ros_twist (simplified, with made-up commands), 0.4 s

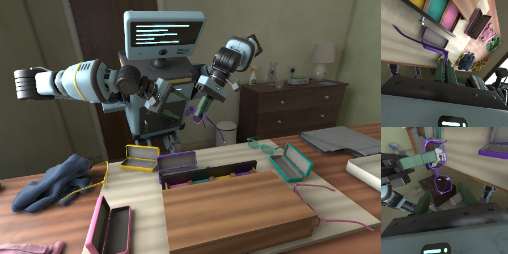R 443 -35 1064, -1 82 -58, 0 -58 -82, 66. L 516 5 1051, 0 -56 -83, 7 -83 56, 3. Base. Camera 1085 -300 1277, -83 39 -39, 44 90 -5

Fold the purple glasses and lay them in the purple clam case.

right_twist: {linear: {x: 0.000, y: 0.000, z: 0.000}, angular: {x: 0.00, y: 0.00, z: 0.00}}
right_gripper: {position: 0.066}
left_twist: {linear: {x: 0.000, y: -0.001, z: 0.001}, angular: {x: -0.01, y: 0.03, z: 0.04}}
left_gripper: {position: 0.004}
cmd_vel: {linear: {x: 0.000, y: 0.000}, angular: {z: 0.000}}
